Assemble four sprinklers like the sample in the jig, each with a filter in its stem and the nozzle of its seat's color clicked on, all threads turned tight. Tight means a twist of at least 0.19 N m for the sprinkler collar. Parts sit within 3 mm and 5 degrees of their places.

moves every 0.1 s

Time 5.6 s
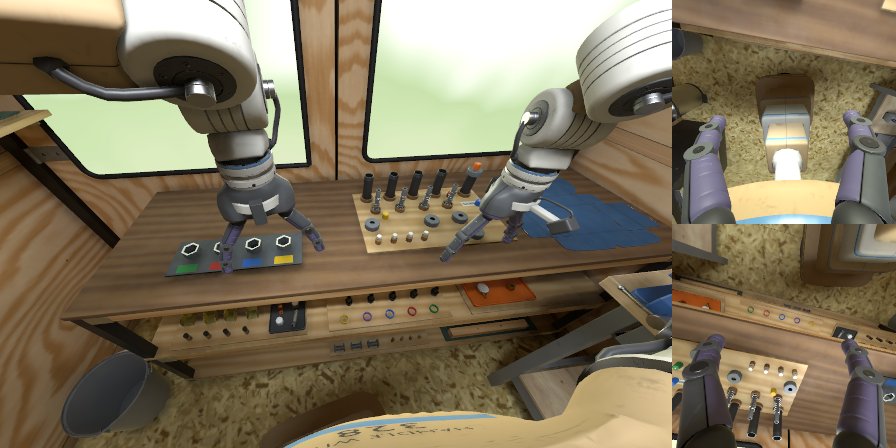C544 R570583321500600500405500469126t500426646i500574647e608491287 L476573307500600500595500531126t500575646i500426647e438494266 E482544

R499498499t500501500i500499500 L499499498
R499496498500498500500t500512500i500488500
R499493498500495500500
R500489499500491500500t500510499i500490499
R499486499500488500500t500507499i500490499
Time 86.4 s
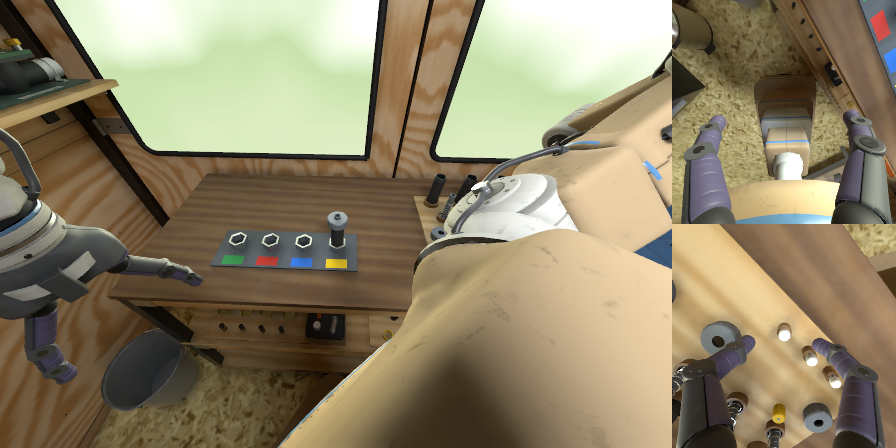C545 R623617346509599489422500437063t500460646i500540647e602508315 L437572279500600500562500579126t500575646i500426647e428494224 E448545

R500509497
R500515498t500512500i500488500
R500515498500500499500t500508500i500491500
R499511498t500506499i500491498
Rt500504500i500495500
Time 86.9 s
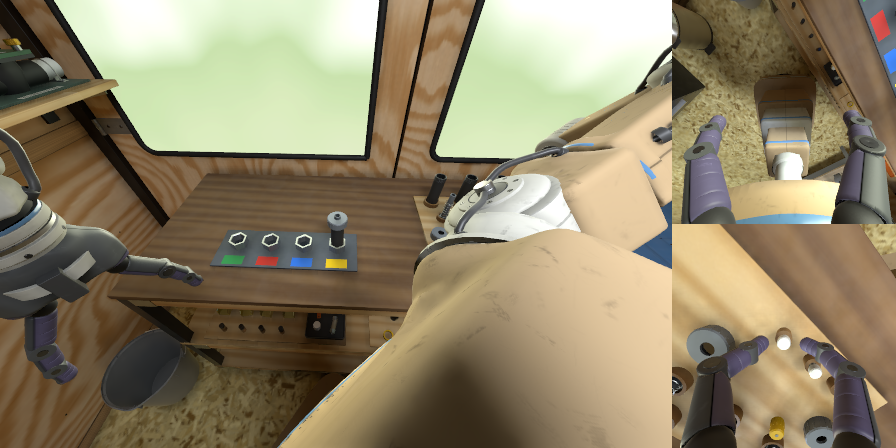C545 R623624346510599489423501436032t500476646i500524647e603512317 L437572279500600500562500579126t500575646i500426647e428494224 E448545

Rt500505499i500492498
Rt500512496i500483494
Rt500503499i500495499
Rt500501501i500500502
Rt500498501i500504502
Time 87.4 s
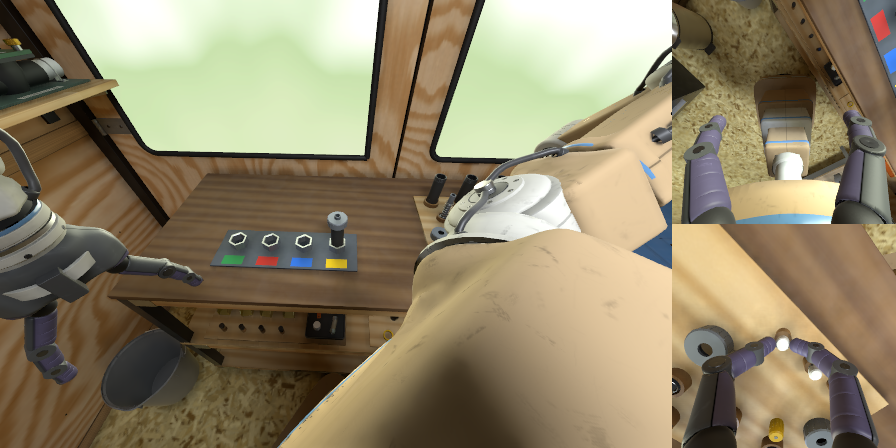C545 R623624346510599489423501436016t500482645i500515645e603513317 L437572279500600500562500579126t500575646i500426647e428494224 E448545

R500499499t500503500i500495499
Rt500508498i500488496
Rt500502501i500498501
Rt500499501i500502501
Rt500502499i500496499
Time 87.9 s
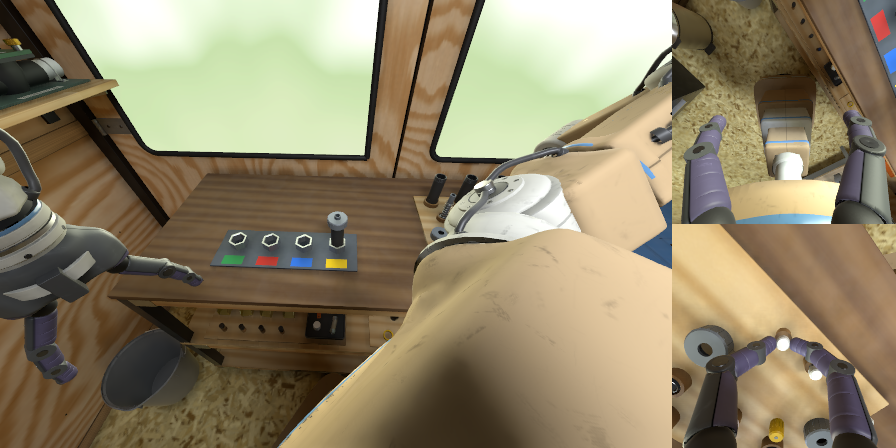C545 R623624346510599489423501436013t500484646i500514646e603513317 L437572279500600500562500579126t500575646i500426647e428494224 E448545

Rt500507497i500489495
R500493499i500488495
R500482499t500508497i500488495
R493472499i500489496
R479466501
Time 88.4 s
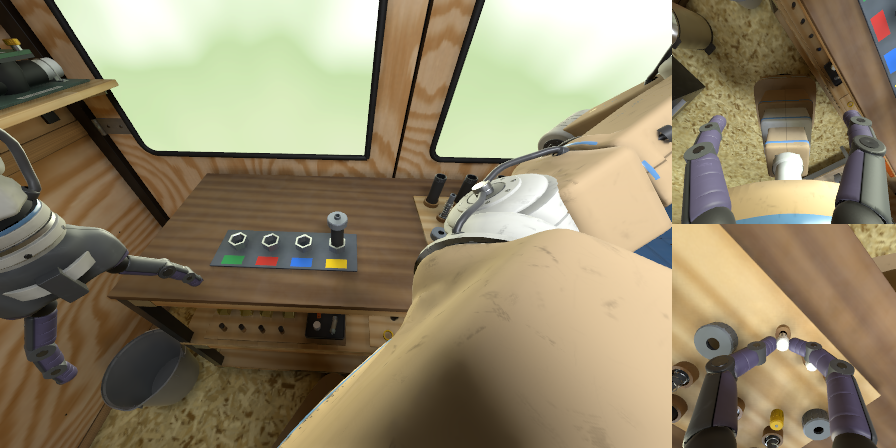C545 R622618346510599489423501436010t500485645i500512645e602508315 L437572279500600500562500579126t500575646i500426647e428494224 E448545

R465469503t500508497
R454477504
R449485504
R447487504499500501500
R446486505
